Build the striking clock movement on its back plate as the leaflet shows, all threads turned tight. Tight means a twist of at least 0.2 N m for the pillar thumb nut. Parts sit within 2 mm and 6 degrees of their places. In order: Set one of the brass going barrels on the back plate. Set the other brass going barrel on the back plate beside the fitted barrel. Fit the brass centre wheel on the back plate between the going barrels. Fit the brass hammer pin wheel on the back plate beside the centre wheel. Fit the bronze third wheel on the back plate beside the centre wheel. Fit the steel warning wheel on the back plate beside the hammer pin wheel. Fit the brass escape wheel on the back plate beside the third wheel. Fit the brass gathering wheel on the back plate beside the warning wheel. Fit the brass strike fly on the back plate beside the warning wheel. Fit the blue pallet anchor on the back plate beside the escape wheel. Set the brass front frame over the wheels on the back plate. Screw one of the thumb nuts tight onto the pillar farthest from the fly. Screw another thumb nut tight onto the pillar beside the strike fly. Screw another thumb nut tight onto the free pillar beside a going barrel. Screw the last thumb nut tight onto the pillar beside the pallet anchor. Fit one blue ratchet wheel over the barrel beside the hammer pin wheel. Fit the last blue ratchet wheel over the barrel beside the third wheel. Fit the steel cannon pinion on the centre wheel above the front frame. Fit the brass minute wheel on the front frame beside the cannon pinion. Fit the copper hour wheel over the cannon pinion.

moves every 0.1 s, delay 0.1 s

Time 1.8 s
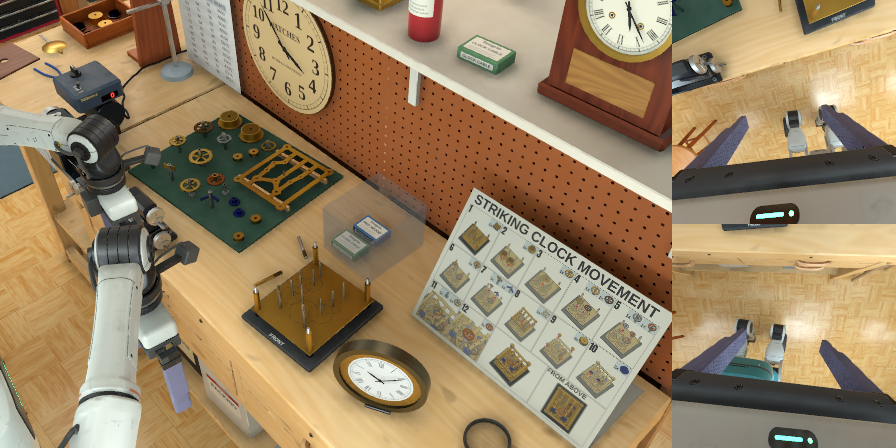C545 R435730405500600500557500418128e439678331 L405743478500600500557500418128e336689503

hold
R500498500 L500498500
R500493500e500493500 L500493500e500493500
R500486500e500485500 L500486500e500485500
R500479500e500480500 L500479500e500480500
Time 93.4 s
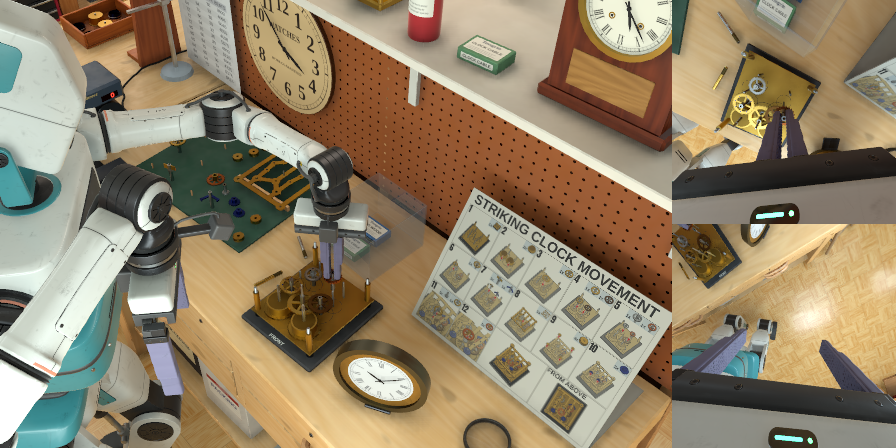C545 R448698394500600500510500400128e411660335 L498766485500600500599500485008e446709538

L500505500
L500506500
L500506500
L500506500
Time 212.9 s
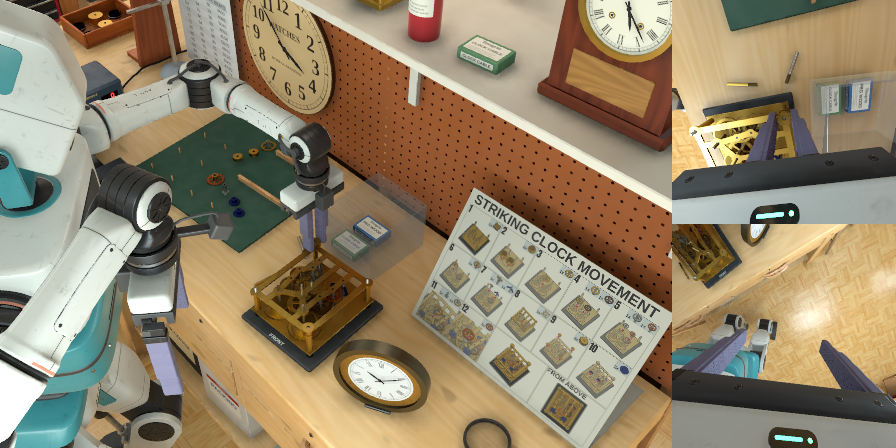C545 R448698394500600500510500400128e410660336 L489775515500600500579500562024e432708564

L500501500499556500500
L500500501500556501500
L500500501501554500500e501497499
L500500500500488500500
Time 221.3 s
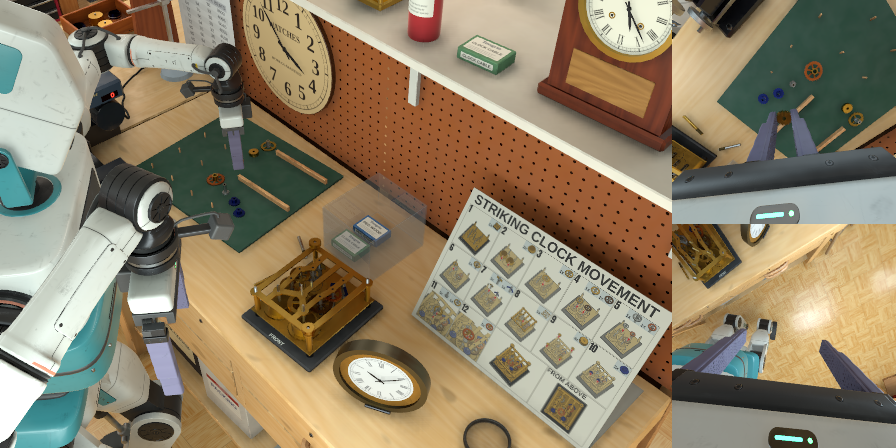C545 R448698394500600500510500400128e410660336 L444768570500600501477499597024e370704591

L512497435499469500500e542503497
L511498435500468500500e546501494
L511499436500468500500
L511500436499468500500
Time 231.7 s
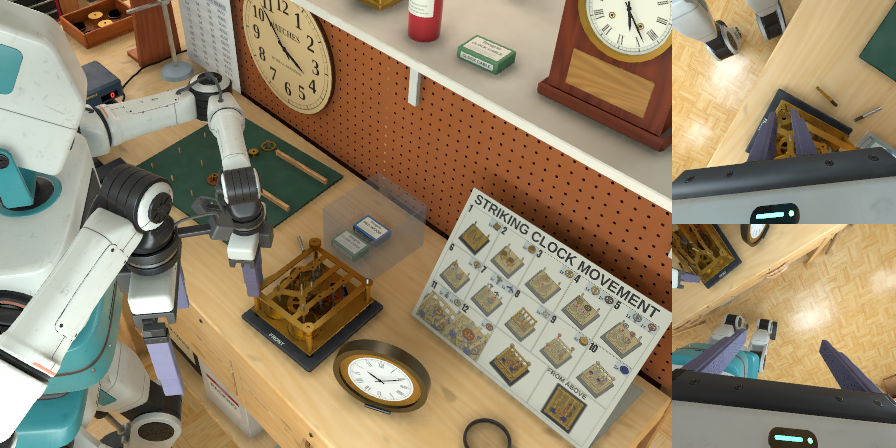C545 R448698394500600500510500400128e410660336 L460774484500600500521500598024e438711556

L499500500500555500500e500494501
L499500500500555500500
L499501500501555500500
L500501500501556500500
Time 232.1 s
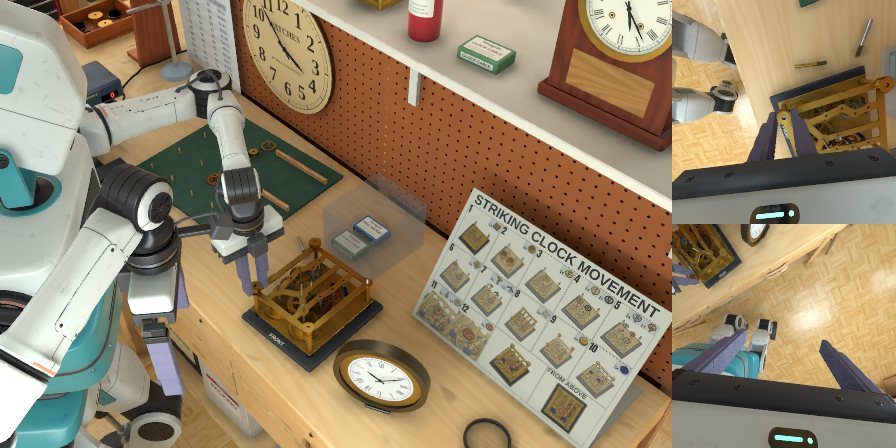C545 R448698394500600500510500400128e410660336 L460774484500600500586500551024e438709556

L500501500500556501500
L500501500500555501500
L500501501500555500500
L500501501500556500500
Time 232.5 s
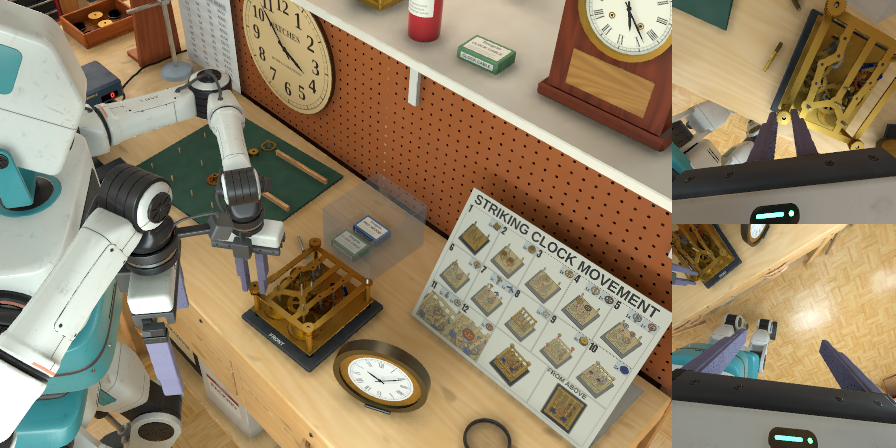C545 R448698394500600500510500400128e410660336 L460774484500600500595500470024e438709556

L500501500500555500500
L500501500500555500500
L500501500500556500500
L500501500501556500500e501495499
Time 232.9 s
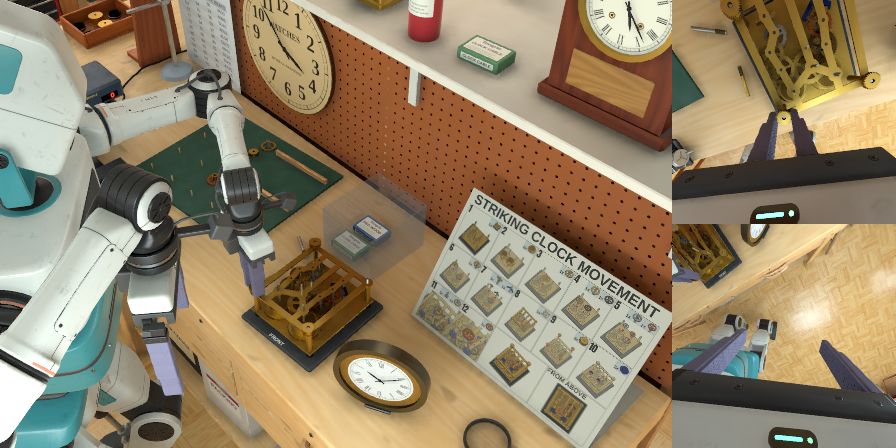C545 R448698394500600500510500400128e410660336 L460774484500600500542500409024e438709556

L500501500501555500500
L500501500500555500500
L500501500500555501510
L500501500500556501508
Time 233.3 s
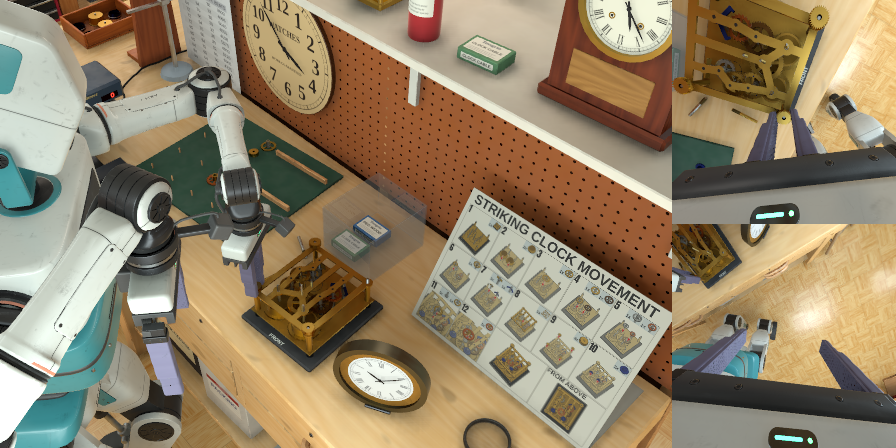C545 R448698394500600500510500400128e410660336 L460775484500600500461500408024e438707556

L500501500500548500500
L501500500500509499500
L500499500500468500500
L500499500500448500500
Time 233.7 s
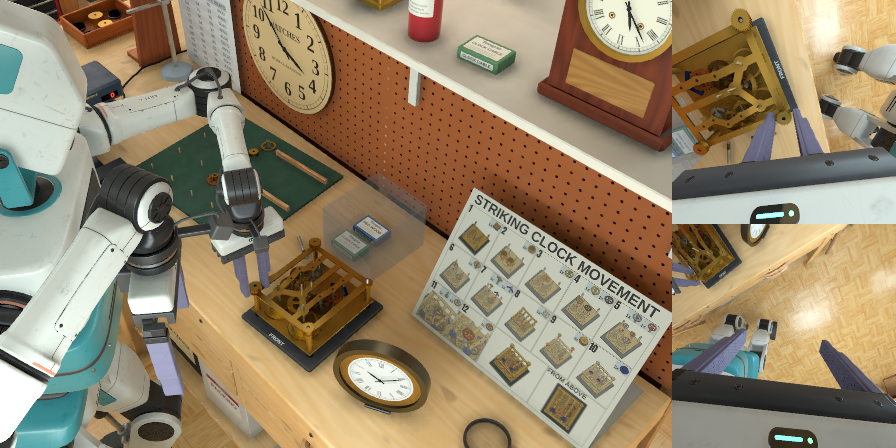C545 R448698394500600500510500400128e410660336 L460775484500600500419500441032e438708556

L500500500500444500500
L500500500500445500500e500498500
L500500500500445500500
L500500499500444500500
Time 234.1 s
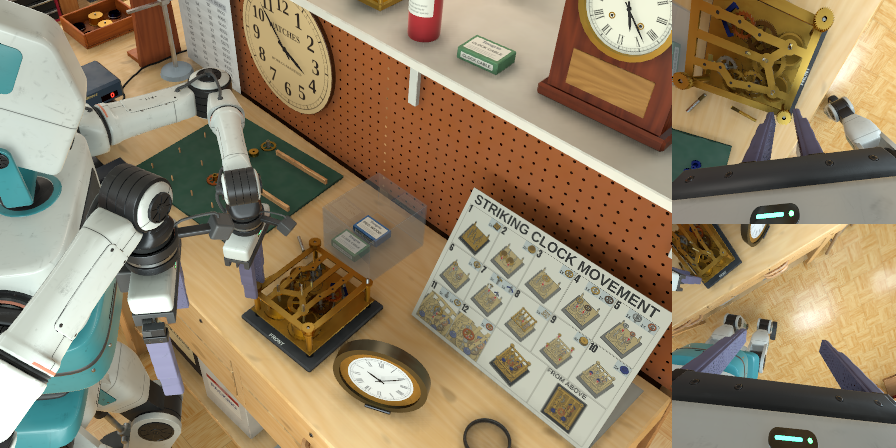C545 R448698394500600500510500400128e410660336 L460775484500600500485500401032e438708556

L500501499500444500500
L500500500500445500500
L500500500500445500500
L500500500500445500500
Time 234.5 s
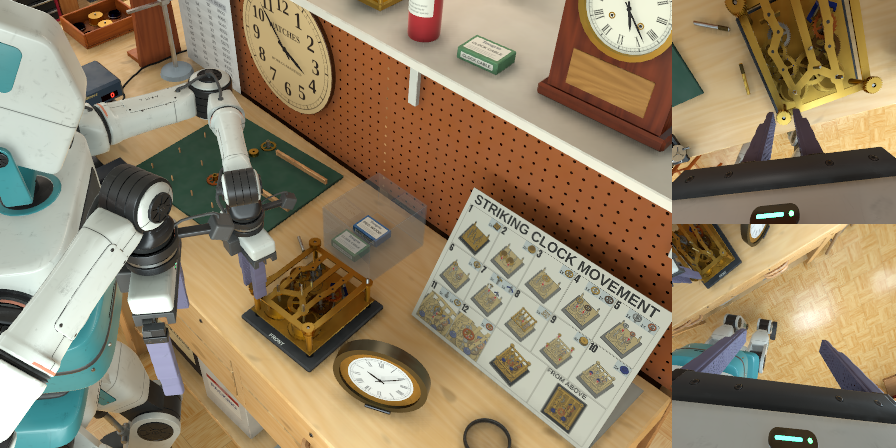C545 R448698394500600500510500400128e410660335 L460775484500600500564500423032e438709556

L500500500500445500500e500499500
L500500500500444500500
L500499500500444499500
L500500500500445499500
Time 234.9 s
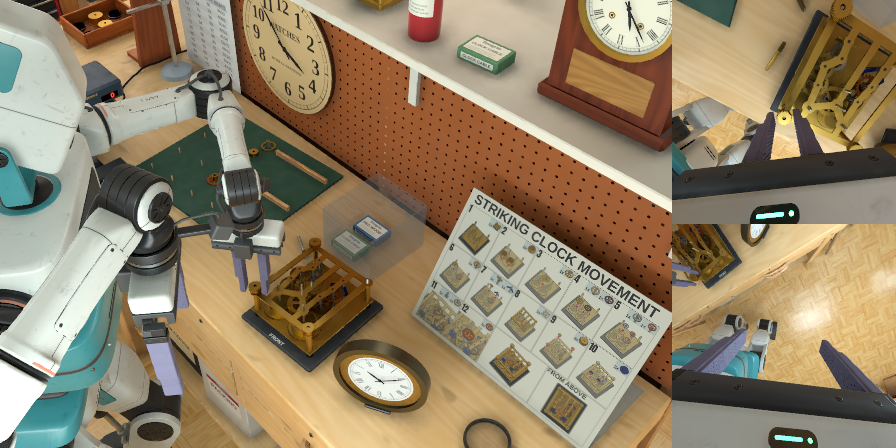C545 R448698394500600500510500400128e410660335 L460775484500600500600500495032e438709556

L500500500500445500500
L500500500500445500500
L500500500500445500500e500498501
L500500500500445500500
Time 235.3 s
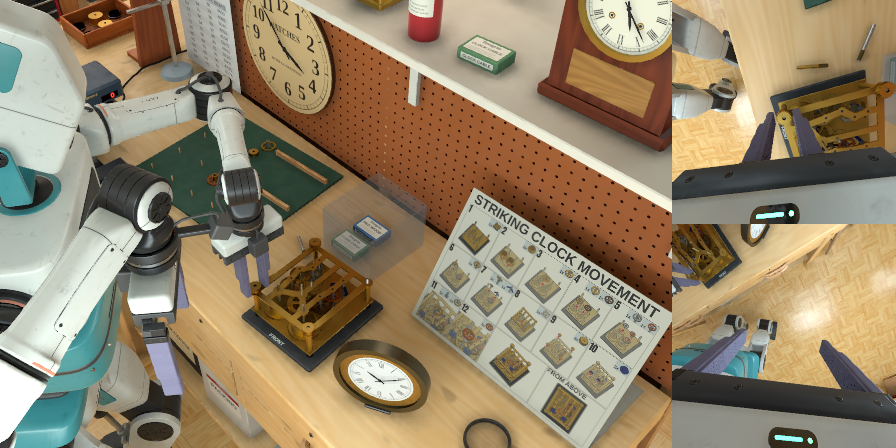C545 R448698394500600500510500400128e410660335 L460775484500600500571500571032e438710556

L500500500500444500500
L500500500500444500500
L500500500500445500500
L500500500500445500500
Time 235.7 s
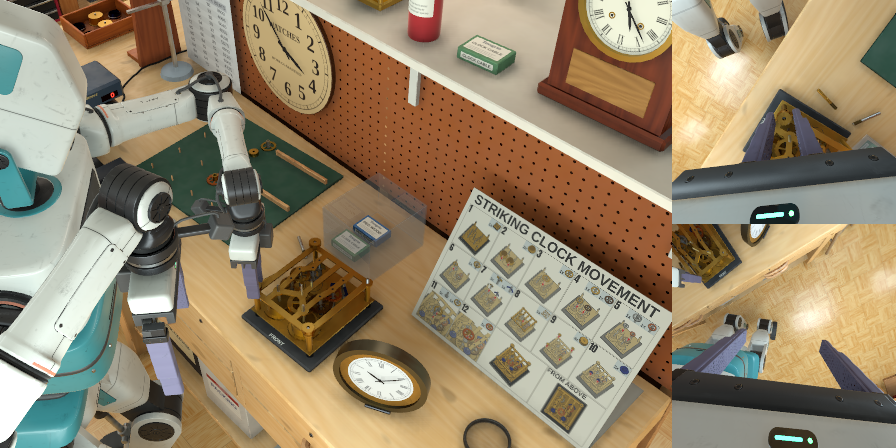C545 R448698394500600500510500400128e410660336 L460775484500600500495500600032e438710556

L500500500500445500500
L500500500500445500500
L500500500501444500486
L500500500501444500500
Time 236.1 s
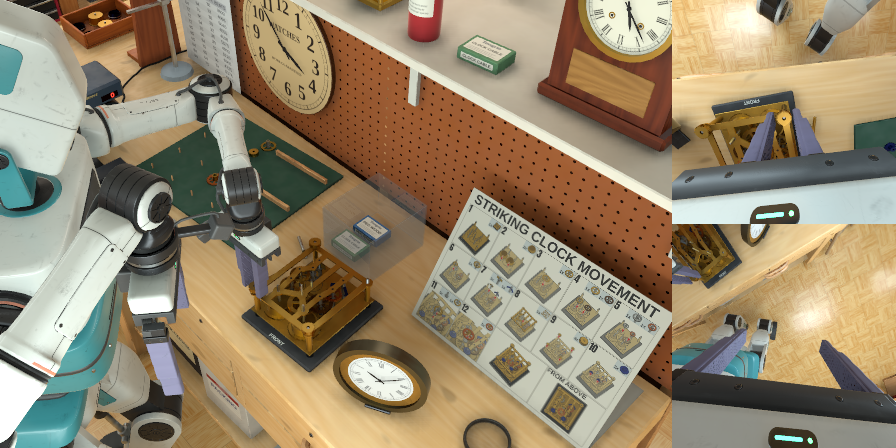C545 R448698394500600500510500400128e410660336 L460775484500600500423500564032e438712556

L500500500500449500500
L500500500500468500500
L500500500500488500500
hold
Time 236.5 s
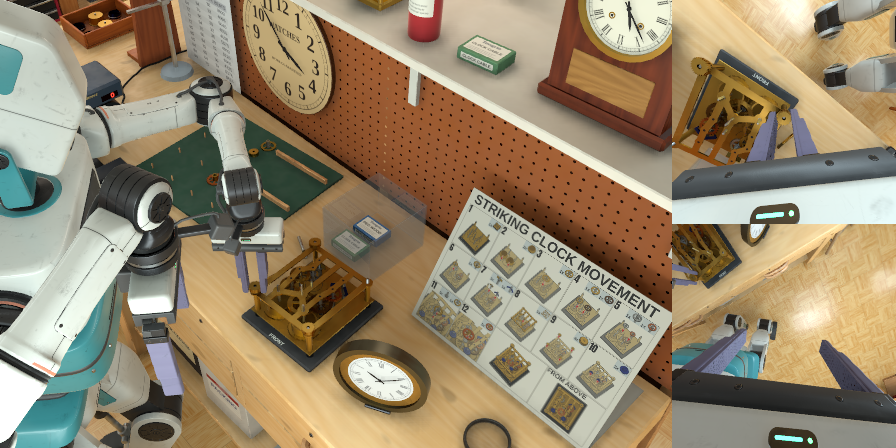C545 R448698394500600500510500400128e410660336 L460775484500600500400500500024e438713556

L500500500500500500492
hold
hold
L500501500500524500500e500495501
L500501500500547500500
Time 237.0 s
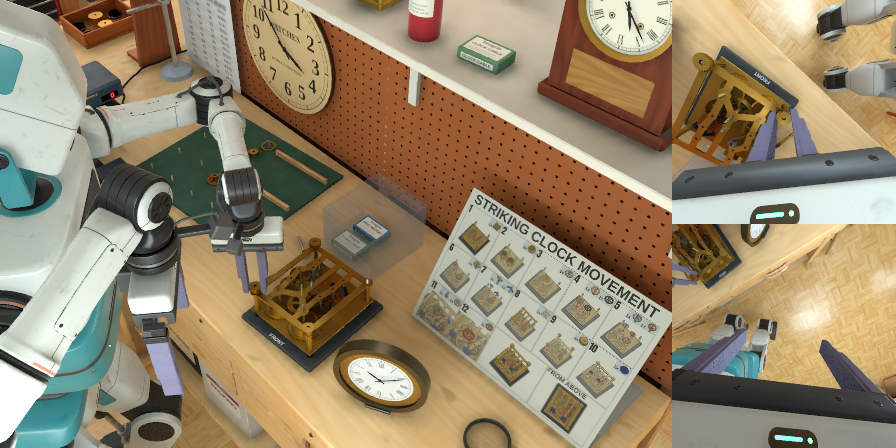C545 R448698394500600500510500400128e410660336 L460775484500600500400500502024e438713556

L500501500500555500500
L500501500500555500500
L500501500500555500500
L500501500500555500500
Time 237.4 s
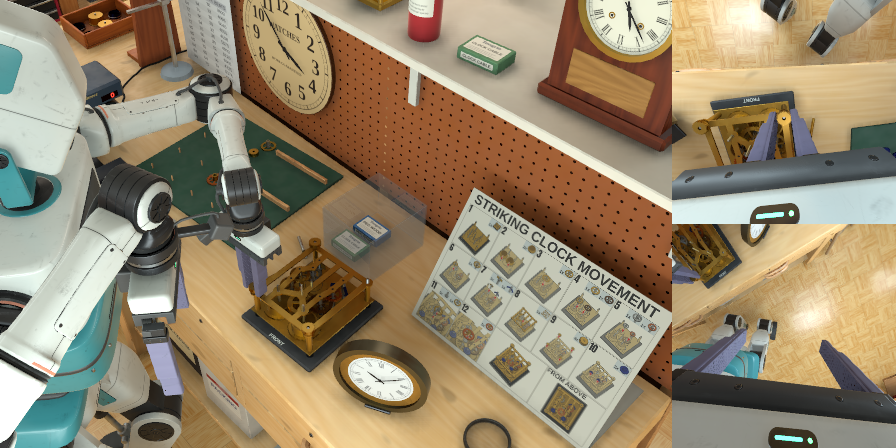C545 R448698394500600500510500400128e410660336 L460775484500600500434500575024e438711556

L500501500500556500500
L500501500500556500500
L500501500500555500500
L500501500500555501500
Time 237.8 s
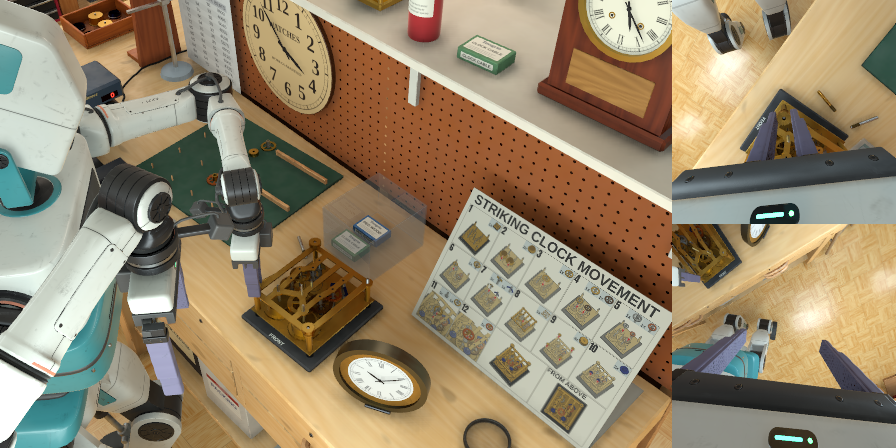C545 R448698394500600500510500400128e410660336 L460775484500600500511500599024e438711556

L500501500500556501500e500495501
L500501500500556500500
L500501500500555500500
L500501500500555500500
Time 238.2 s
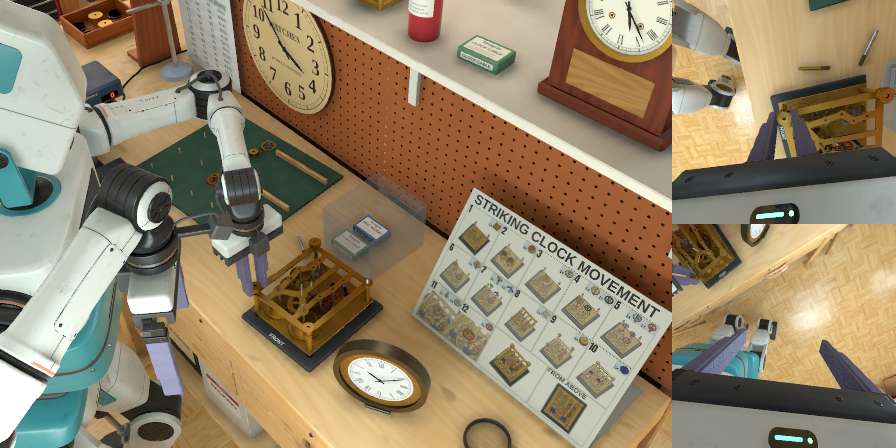C545 R448698394500600500510500400128e410660336 L460775484500600500581500559024e438709556

L500501500500555500500
L500501500500556500500
L500501500500556500500
L500501500500555501500
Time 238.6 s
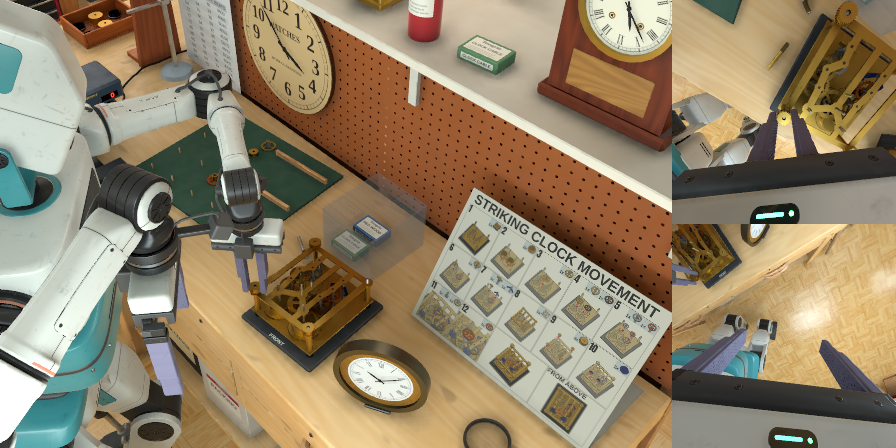C545 R448698394500600500510500400128e410660336 L460775484500600500598500480024e438709556

L500501500500555501500
L500501500500556500500
L500501500500556500500
L500501500500555500500e500497500
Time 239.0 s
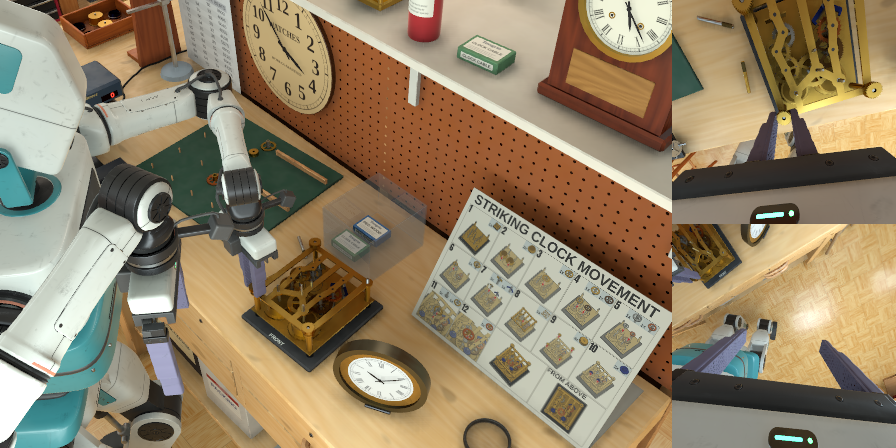C545 R448698394500600500510500400128e410660336 L460775484500600500551500414024e438709556

L500501500500555500500
L500501500500555500500
L500501500500555500500
L500501500500556500510
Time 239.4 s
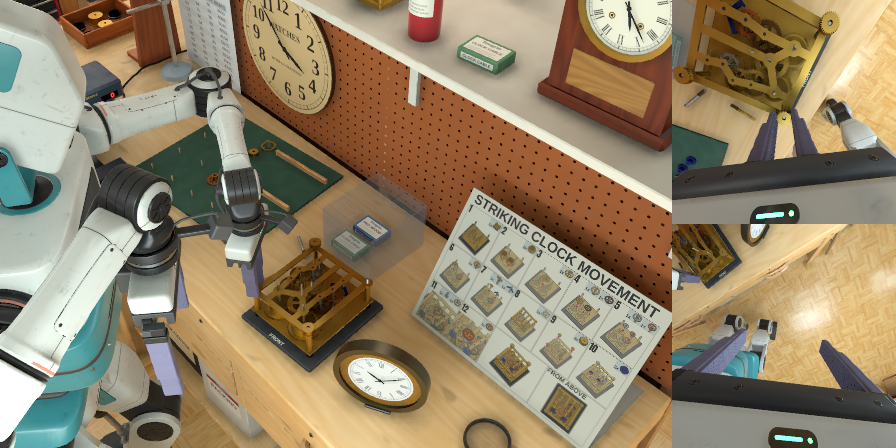C545 R448698394500600500510500400128e410660335 L460775484500600500471500404024e438708556

L500501500500556500508
L500501500500548500500
L500501500500509500500
L500501500500468500500
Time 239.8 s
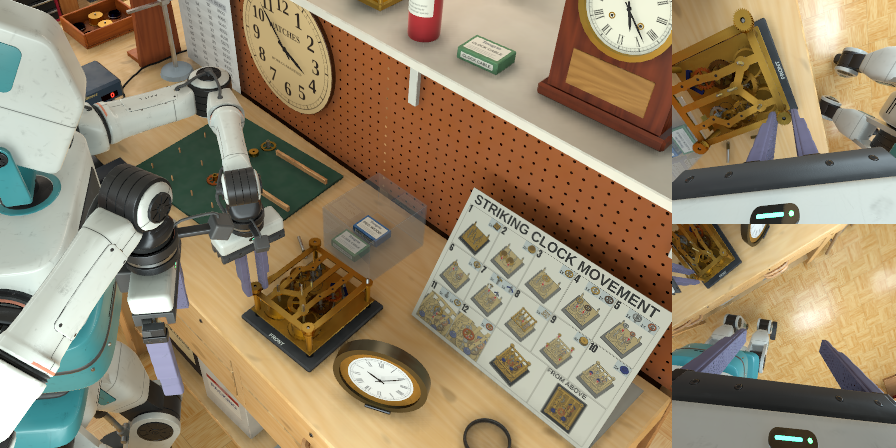C545 R448698394500600500510500400128e410660335 L460775484500600500416500446033e438708556

L500500500500448500500e501498498
L500499500500444500500
L500499500500444500500
L500500500500445500500
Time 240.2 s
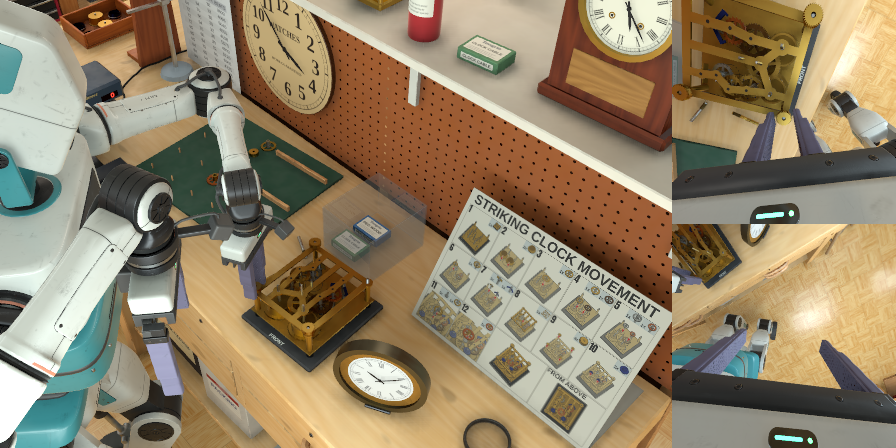C545 R448698394500600500510500400128e410660336 L460775484500600500476500403032e438708556

L500500500500445500500
L500500500500445500500
L500500500500445500500
L500500500500444500500
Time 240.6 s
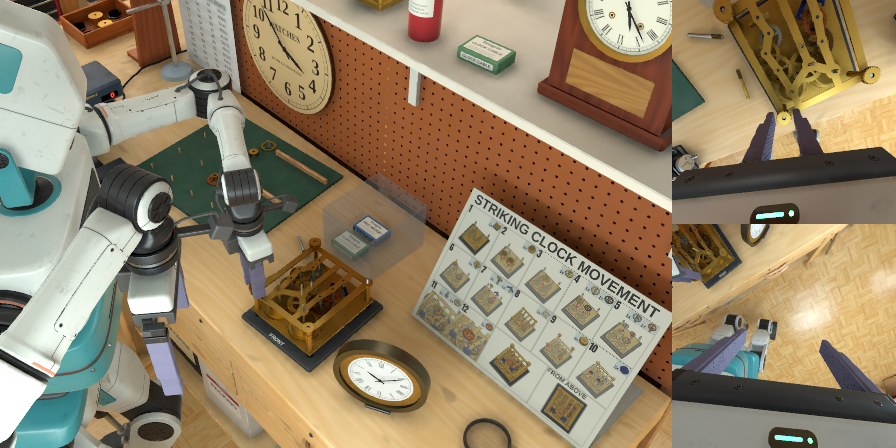C545 R448698394500600500510500400128e410660336 L460775484500600500555500416032e438709556

L500500500500444500500e500500500
L500500500500445500500
L500500500500445500500
L500500500500445500500
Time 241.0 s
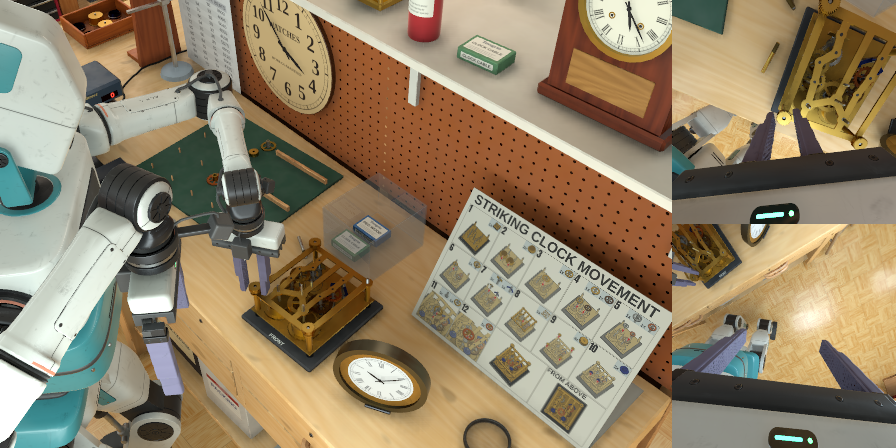C545 R448698394500600500510500400128e410660335 L460775484500600500599500485032e438709556

L500500500500445499500
L500500500500444499500e500499500
L500500500500444500500
L500500500500445500500
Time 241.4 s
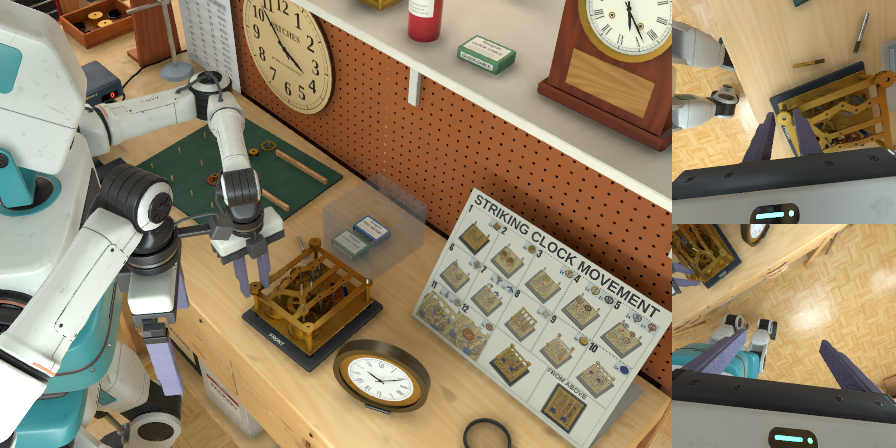C545 R448698394500600500510500400128e410660335 L460775484500600500578500563032e438710556

L500500500500445500500
L500500500500445500500
L500500500500445500500
L500501500500444500500
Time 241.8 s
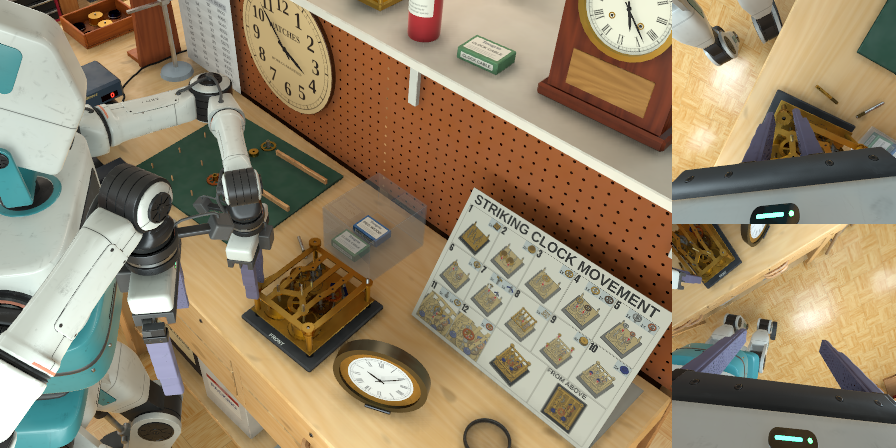C545 R448698394500600500510500400128e410660336 L460775484500600500506500600032e438711556

L500500500500444500500e500499500
L500500500500445500500
L500500500501445500500
L500500500501445500486
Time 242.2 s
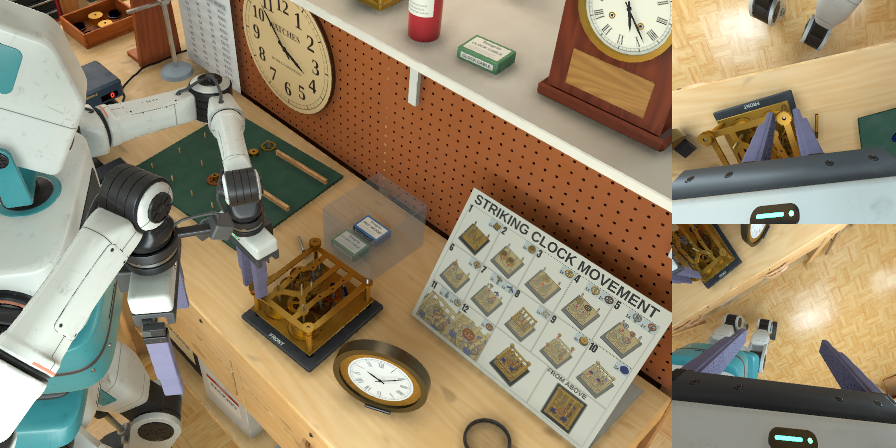C545 R448698394500600500510500400128e410660336 L460775484500600500430500572032e438711556

L500500500500445499500
L500500500500448499500
L500500500500467500500
hold
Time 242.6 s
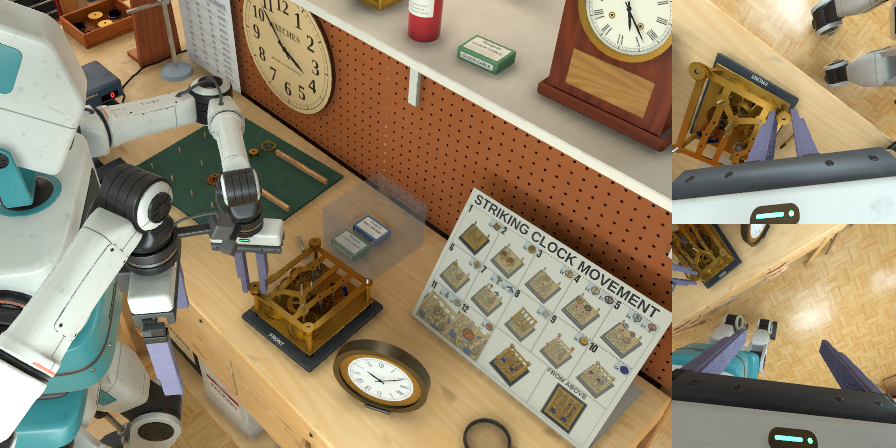C545 R448698394500600500510500400128e410660336 L460775484501600500400501503024e438713556

hold
hold
L500500500500500500490
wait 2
L500500500500523501500
L500500500500546501500
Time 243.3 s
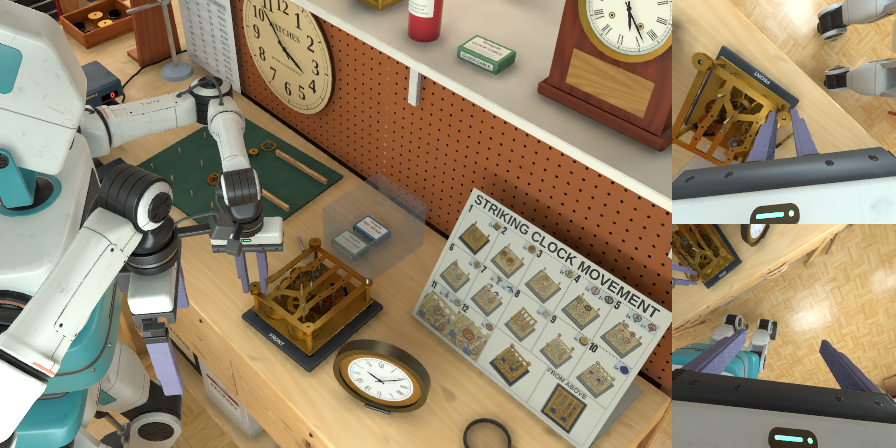C545 R448698394500600500510500400128e410660336 L460775484500600500400500499024e438713556

L500500500500555500500
L500500500500555500500e500495501
L500500500500555500500
L500500500500556500500
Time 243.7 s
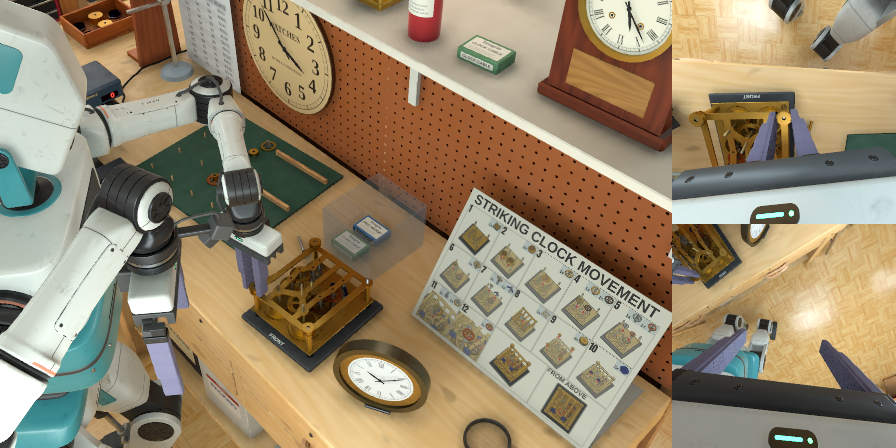C545 R448698394500600500510500400128e410660336 L460775484500600500426500567024e438712556

L499500500500556500500
L499500500500555500500
L499500500500555500500
L499500500500556501500
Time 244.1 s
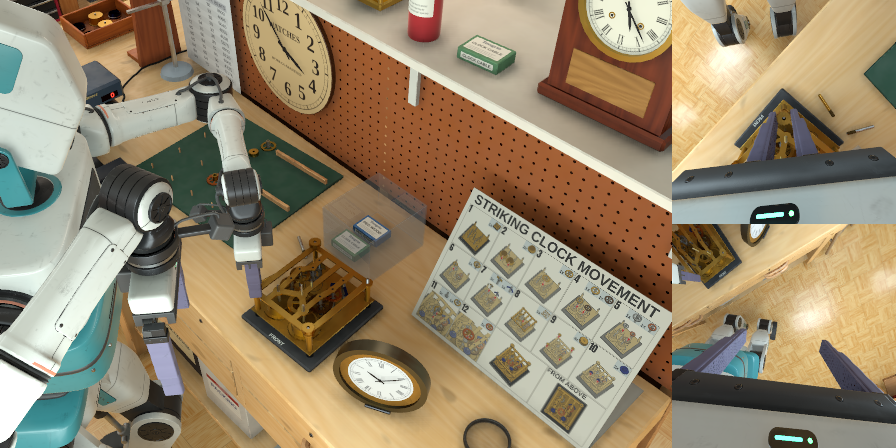C545 R448698394500600500510500400128e410660336 L460775484500600500500500600024e438711556

L499500500500556501500
L499500500500555500500e500494501
L499500500500555500500
L500500500500556500500
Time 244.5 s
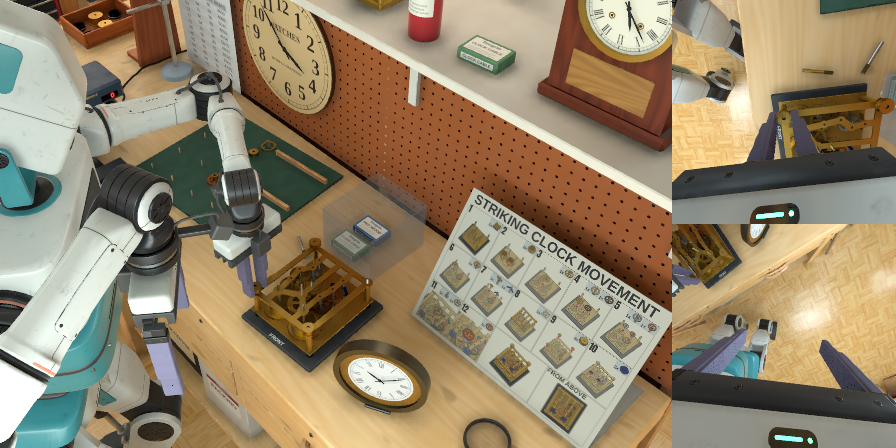C545 R448698394500600500510500400128e410660336 L460775484500600500574500567024e438710556

L500500500500556500500
L500500500500555500500
L500501500500555500500
L500501500501556500500
